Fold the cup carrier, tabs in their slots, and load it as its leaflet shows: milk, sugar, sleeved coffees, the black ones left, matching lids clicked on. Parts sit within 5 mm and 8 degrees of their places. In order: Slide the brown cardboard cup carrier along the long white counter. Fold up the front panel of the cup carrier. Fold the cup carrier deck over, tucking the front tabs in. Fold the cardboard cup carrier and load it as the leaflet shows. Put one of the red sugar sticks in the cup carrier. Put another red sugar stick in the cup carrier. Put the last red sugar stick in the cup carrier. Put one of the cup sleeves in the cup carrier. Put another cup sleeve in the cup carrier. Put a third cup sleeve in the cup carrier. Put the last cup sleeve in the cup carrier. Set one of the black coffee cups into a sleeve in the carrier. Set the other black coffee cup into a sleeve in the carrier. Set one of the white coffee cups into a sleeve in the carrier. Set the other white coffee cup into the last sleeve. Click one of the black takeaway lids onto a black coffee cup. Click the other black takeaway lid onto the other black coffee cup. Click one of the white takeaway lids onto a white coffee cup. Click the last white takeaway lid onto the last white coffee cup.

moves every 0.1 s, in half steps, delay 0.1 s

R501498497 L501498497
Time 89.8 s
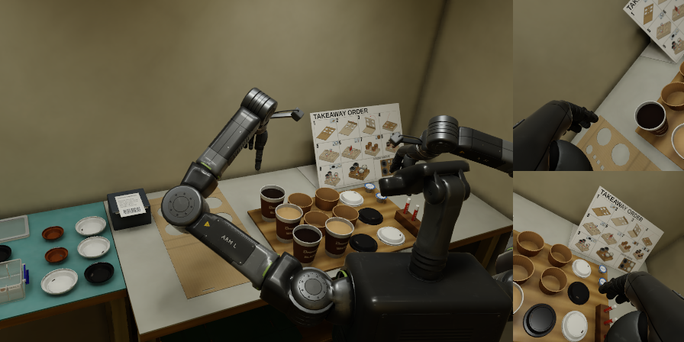C531 R616660517500600500492500600096t515488623i521606624m504606625r487607622l472604602e694633483 L514655530500600500508500400096t515512623i521394624m504394625r487393622l472396602e474652456

Rm500498500
Ri498500500m500481499r500489501l500498501
Ri496500500m500456485r500458494l502476507
Ri495500500m502445462r502437467l506446496
Rm502459456r503449447l507439468
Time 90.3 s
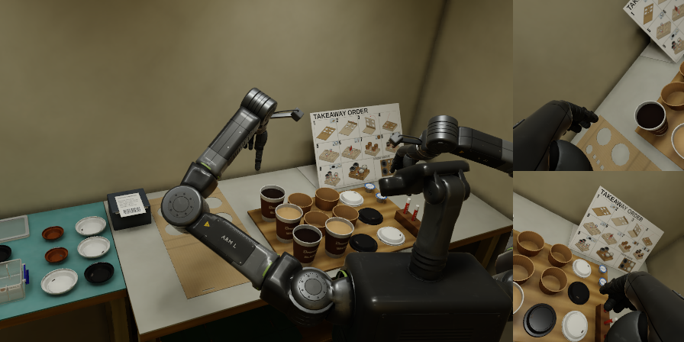C531 R615660517500600500492500600086t515488623i518605624m504573618r487577620l473589608e694633483 L513655530500600500508500400096t515512623i521394624m504394625r487393622l472396602e474652456

Ri498500500m502482469r502476456l505461455
Rl501489465
Rm500499493r500500496l500501484
Rr500500498l500501494
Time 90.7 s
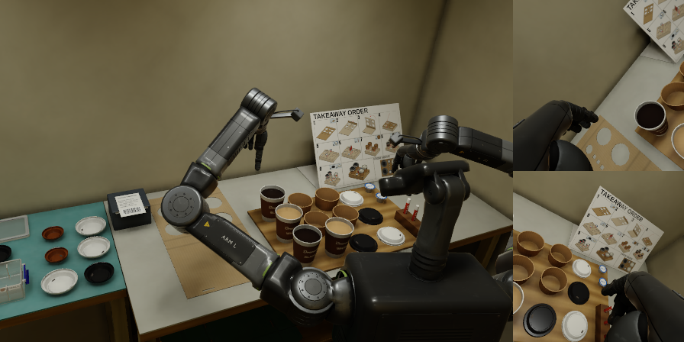C531 R615660517500600500492500600072t515488623i516605624m506544579r490539570l478539564e694633483 L513655530500600500508500400096t515512623i521394624m504394625r487393622l472396602e474652456

Rr500501496l501500497 Lt507496501i500497499m500499500
Lt537473501i501491496m500491499r500496499
Rr500500498 Lt558443487i503475486m500478495r498487495l497496497
Rr500500499 Lt550418467i505470479m500461483r496472485l494491493
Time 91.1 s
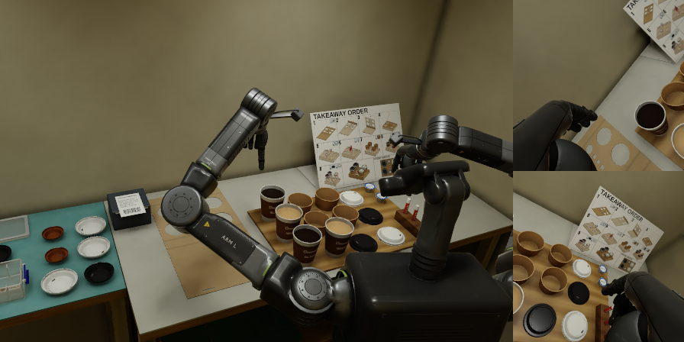C531 R615660517500600500492500600072t515488623i516605624m506543575r490540567l479539560e694633483 L513655530500600500508500400095t539499625i522389622m504388625r487391621l472396602e474652456

Lt510412453i505470475m500465479r496469480l490484486
Lt486438464i503484485m500478484r497479484l491484485
Lm501491491r498489489l493487487
Lt488490495i500497496l497495494
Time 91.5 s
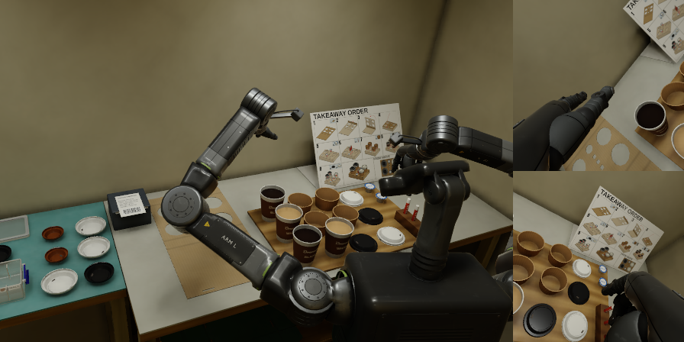C531 R615660517500600500492500600072t515488623i516605624m506543575r490540566l479539560e694633483 L513655530500600500508500400035t566403578i526358600m504349604r483359601l462381591e474652456

Lt492495498l499497496
Lt495497499m500499499 B500501503
Li500500499 B502503510
B503507520
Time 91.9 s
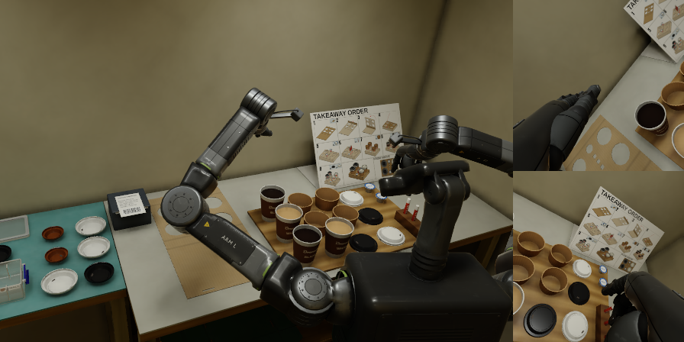C531 R615660517500600500492500600072t515488623i516605624m506543575r490540566l479539560e693633484 L513655529500600500508500400029t556397575i526359600m505346602r482355597l460377585e474652456

Li500499499 B505511531
Li500499499 B506515542
L497498497i501496495 B508518552
Ll500501500 B508521560
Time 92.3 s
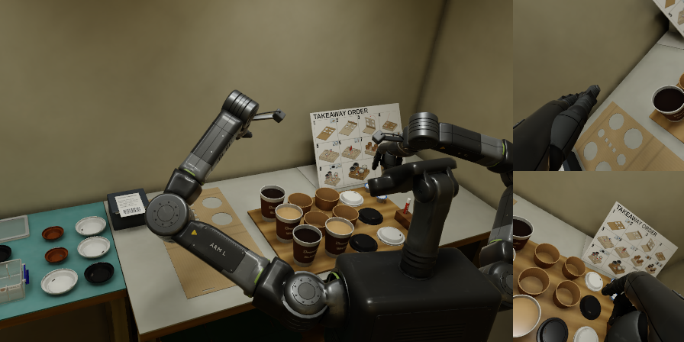C531 R600660520500600500482500598072t515488623i516605624m506543575r490540566l479539560e683633492 L497655522500600500518500402028t556396575i526360601m505346602r482355597l460377585e467652447

B509524566
B510527573
B511528578
R499498498 Ll500500501 B511529582
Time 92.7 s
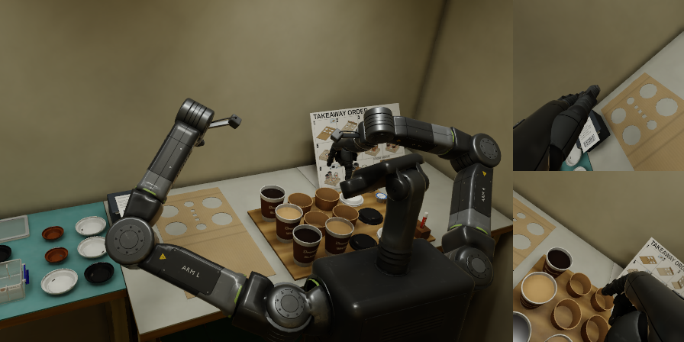C531 R568660520500600500463500593072t515488623i516605624m506543575r490540566l479539560e656633509 L466655503500600500537500407029t556396575i527359601m505346602r482355597l461378585e452652425

B511530585
Ll499500500 B511530584
B511530584
B511530583
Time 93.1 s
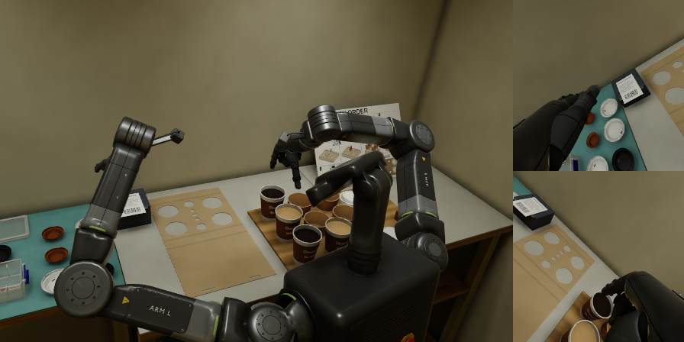C531 R529660513500600500442500582072t515488623i516605624m506543575r490540566l479539560e618633523 L435655472500600500558500418029t556396575i527359601m505346602r482355597l460378585e440652393

B510528579
B510526574
B509525569
B508522562
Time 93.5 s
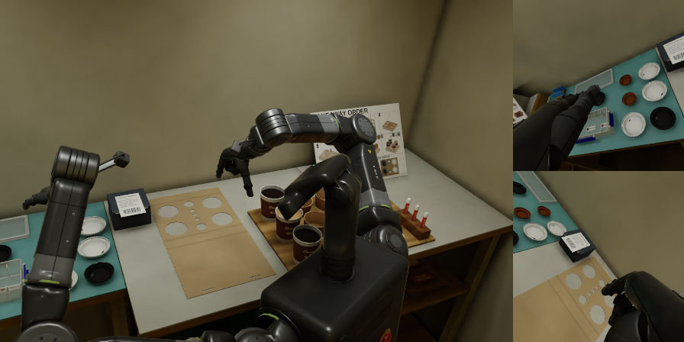C531 R496660497500600500426500567072t515488623i516605624m506543575r490540566l479539560e580633527 L413655437500600500574500433029t556396575i527359601m505346602r482355597l460377585e435652360

B507519553
B507515543
B505512534
B503508524
